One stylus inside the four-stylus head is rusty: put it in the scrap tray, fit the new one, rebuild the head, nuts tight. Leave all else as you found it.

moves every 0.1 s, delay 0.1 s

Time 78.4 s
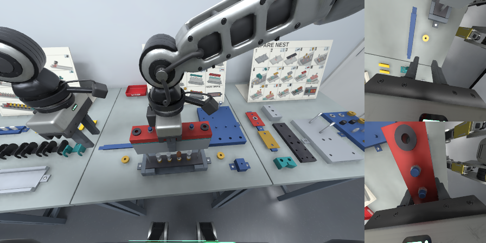C548 R489572295500600500509500400044e556492295 L434571296500600500508500400033e372530260 E500548

R493485532e495502502
R492491540e491507505
R491495542e489510506
R492497542e487513507
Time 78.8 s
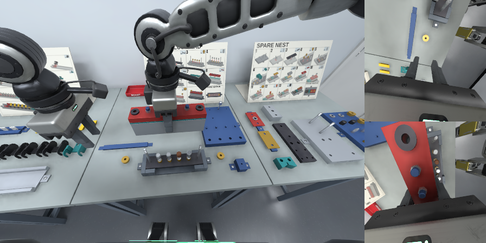C548 R486568309500600500509500400044e555493296 L434572295500600500508500400033e372530260 E500548

R492498541e485514507
R492506539e484516507
R493516534e482520508
R496526524e486522508
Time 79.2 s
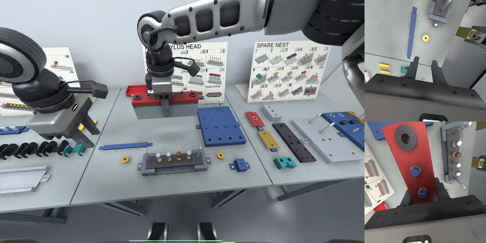C548 R483571327500600500509500400044e549500299 L434571295500600500508500400033e372530260 E500548

R498533514e490522507
R499537505e493521506
R499538500e493520505
R499535499e494519504
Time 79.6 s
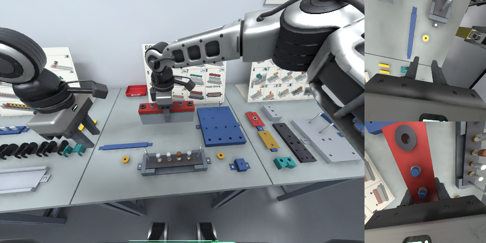C548 R482588333500600500509500400044e544511302 L434572295500600500508500400033e372530260 E500548

R500530499e494516503
R500522499e496510501
R500515499
R500509499
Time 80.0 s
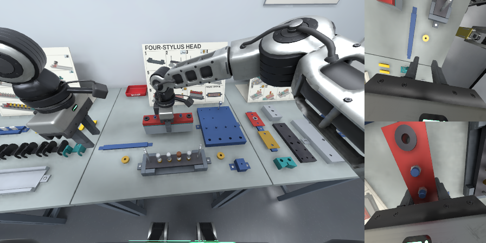C548 R482602333500600500509500400044e542519303 L434572295500600500508500400033e372530260 E500548

R500506499
R500503499
R500500499
hold
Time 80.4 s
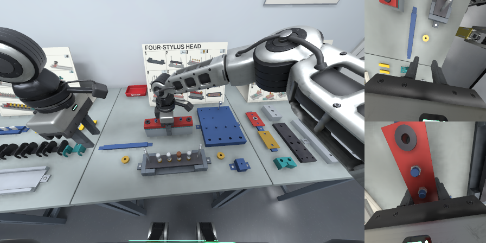C548 R482607333500600500509500400044e541522304 L434571295500600500508500400033e372530260 E500548

R500496500
hold
hold
R500500500500500500512
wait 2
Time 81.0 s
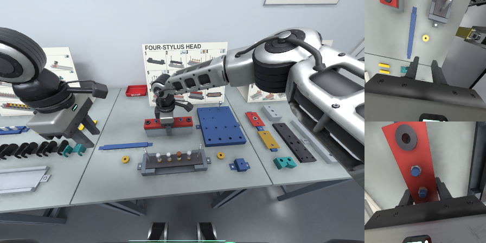C548 R481607333500600500509500400056e541522304 L434571296500600500508500400033e372530260 E500548

hold
R501495499
R500484499
R500471500
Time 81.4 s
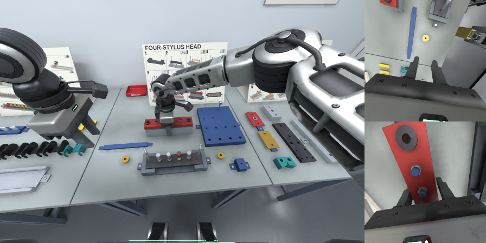C548 R482606333500600500509500400056e541522304 L434572296500600500508500400033e372530260 E500548

R500460500
R503453501500500500476 L507499500
R508452503 L519499500
R519463509 L533500500
